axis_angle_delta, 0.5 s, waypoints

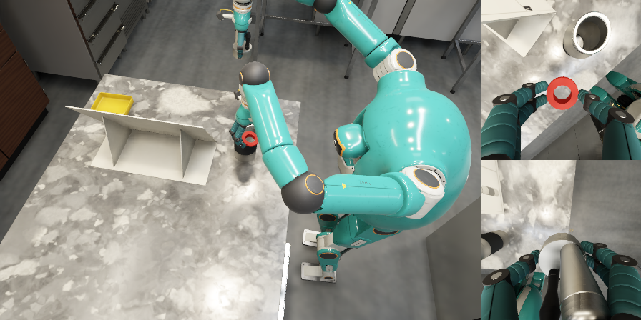R 548 -283 1175, 1 1 -100, 10 -99 -1, 59, tips 0 -37 145, 12 37 146, -12 40 146. L 461 88 1141, 0 0 -100, -79 -61 0, 44, tips 0 34 146, 12 -27 147, -12 -27 147. Base. Camera 409 697 1912, 7 -56 -82, -99 -16 2

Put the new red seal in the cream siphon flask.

right position: 0.0 0.0 0.0; rotation: -0.32 0.93 -0.19 0.1; gripper: 4.4; thumb: 0.0 3.6 -1.3; index: 0.0 -2.9 -0.7; middle: 0.0 -2.8 -0.6
left position: 1.8 -9.0 2.5; rotation: -0.75 -0.52 -0.40 0.1; gripper: 4.0; thumb: 0.0 -0.2 0.0; index: 0.0 0.2 0.0; middle: 0.0 0.2 -0.1
base: 0.0 0.0 0.0
